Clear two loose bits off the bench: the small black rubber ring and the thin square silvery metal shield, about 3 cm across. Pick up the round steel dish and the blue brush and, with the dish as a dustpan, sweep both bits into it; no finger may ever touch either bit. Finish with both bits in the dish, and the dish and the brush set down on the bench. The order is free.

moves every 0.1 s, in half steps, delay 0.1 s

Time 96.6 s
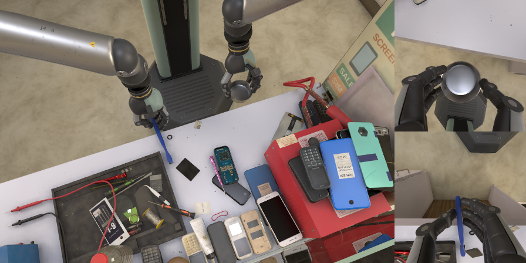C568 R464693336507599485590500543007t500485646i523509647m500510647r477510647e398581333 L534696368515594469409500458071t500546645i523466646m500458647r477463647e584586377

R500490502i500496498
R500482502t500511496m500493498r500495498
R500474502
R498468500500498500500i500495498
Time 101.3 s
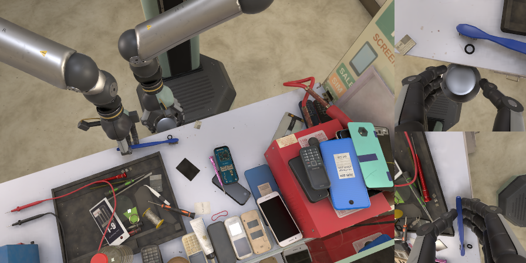C568 R448688315505597475478525594005t500487645i523510646m500509647r477510647e382578342 L474701339515594469409500458071t500546645i523466646m500458647r477463647e528600370

R497502518498498500500
R494498528498496500500
R493498538500496500500
R493498540500496500500
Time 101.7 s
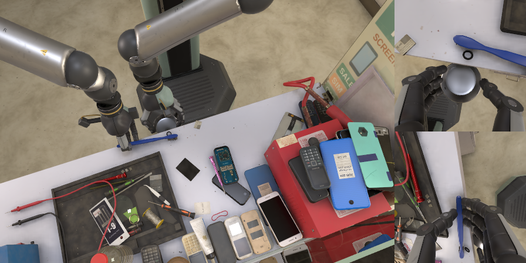C568 R447689319505597475476526594005t500487645i523510647m500509647r477510646e380579343 L474701339515594469409500458071t500547645i523466646m500458646r477464646e527600370

R493498536500496502500m500491496r500497499
R496498526500496502500e487514509
R497496518e487516511
R497488510e490502505
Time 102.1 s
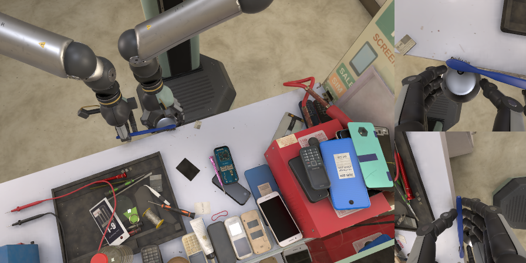C568 R445689325506597475473526593005t500487645i523510647m500509647r477510647e377580345 L474701339515594469409500458071t500547645i523466646m500458646r477464646e527600370

R506478504 L504498504
R518472501 L515498507
R538472499 L531498513
R569482493500502500500 L553498518
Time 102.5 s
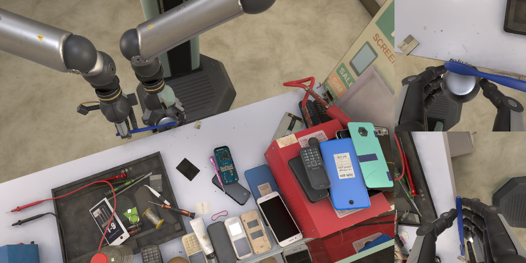C568 R447685326506597475473526593005t500487645i523510646m500509647r477510647e377580345 L476701340515594469409500458071t500547645i523466646m500458646r477464646e529600370

R591494487i500497499r500495498 L570498524
R593502487500502500500 L578500528
R575504490500502500500e579500464 L572498526
R546506496 L549498520
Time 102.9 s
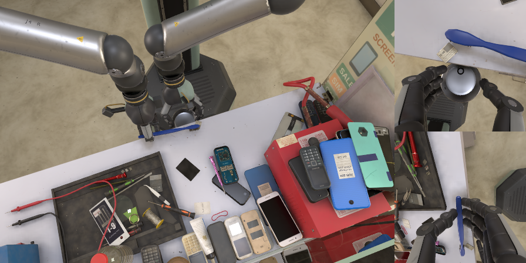C568 R465684323505597475475526593005t500487645i523510646m500509647r477510647e394580335 L491701345514594469409500458071t500547645i523466646m500458646r477464646e542599368

R524506498 L527498514e522488498
L511498507e506490496
hold
hold
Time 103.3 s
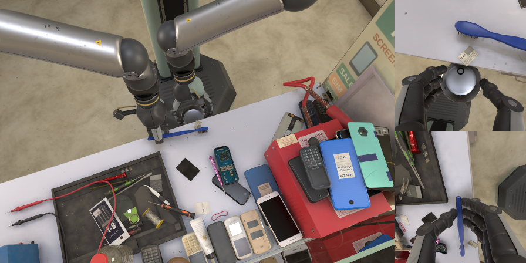C568 R470685322505597475475526593005t500487645i523510647m500509647r477510647e402580332 L496701347515594469409500458071t500547645i523466646m500458646r477464646e549597368

hold
hold
R500506504 L498500502
R498514504 L494500502
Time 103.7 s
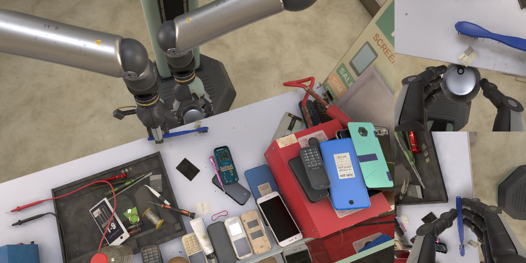C568 R470685322505597475475526593005t500487645i523510647m500509647r477510647e402580332 L496701346515594469409500458071t500547645i523466646m500458646r477464646e549597368

R496516504 L496498502
R498514504500498502500
R497508508
R499502516
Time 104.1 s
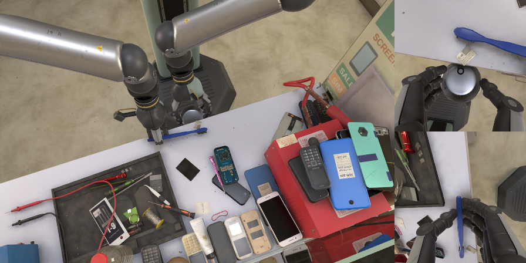C568 R469689322505597475474526593005t500487645i523510647m500509647r477510647e402582332 L495701346515594469409500458071t500547645i523466646m500458646r477464646e548597368

R494498526i500495498m500490496r500497499
R493498536500498500500
R491498537
R493498538
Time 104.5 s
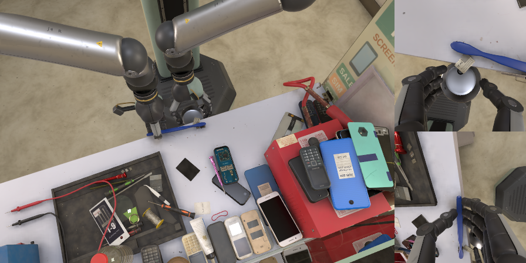C568 R468689328505597475473526593005t500487645i523510647m500509647r477510646e401583332 L495701346515594469409500458071t500547645i523466646m500458646r477464646e548597368

R496498530
R496498520
R499492510e502492498
R500484504e500486498
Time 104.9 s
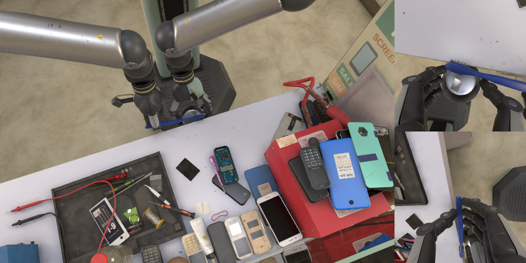C568 R466689333505597475473526593005t500487645i523510647m500509647r477510647e401584332 L495701346515594469409500458071t500547645i523466646m500458646r477464646e548597368

R498474502e494482500
R492470497
R477476482
R463486467
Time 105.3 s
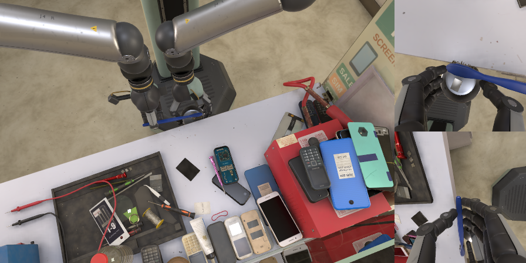C568 R465684332505597475473526593005t500487645i523510646m500509647r477510647e399580333 L495701346515594469409500458071t500547645i523466646m500458646r477464646e548597368

R459494463
R464496469
R476496478
R487496489
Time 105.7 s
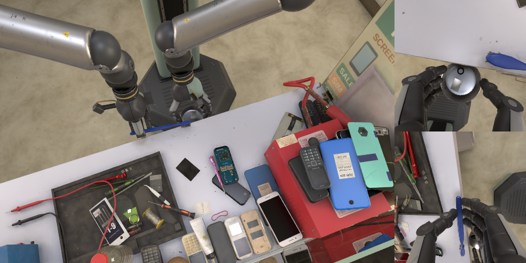C568 R457683325505597475473525593005t500487645i523510646m500509647r477510647e389579338 L495701346515594469409500458071t500547645i523466646m500458646r477464646e548597368

R496496496
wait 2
R500498502
hold
R498498498502498500500 L501498512
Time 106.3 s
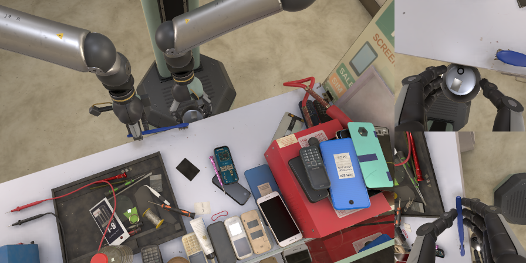C568 R455683323505597475473525593005t500487645i523510646m500509647r477510647e386579339 L495701346515594469409500458071t500547645i523466646m500458646r477464646e548597368

R497498492506498498500 L500496524
R493498481514498497500 L501494534e494490498
R490498475520496498500 L503488536e491472493
R490502475518496499500 L512470529e497456492
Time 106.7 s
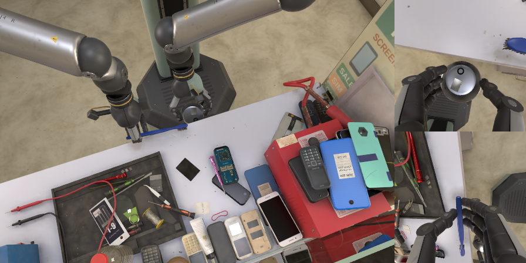C568 R455683321506598480472521594005t500487645i523510646m500509647r477510647e384578340 L495700351515594469409500458071t500547645i523466646m500458646r477464646e547596368

R493506481514496499500 L520452520e505436490
R499508490508498499500 L527442514e511428493
R500510498 L529442512e510424497
R500512502 L532446505e520434500
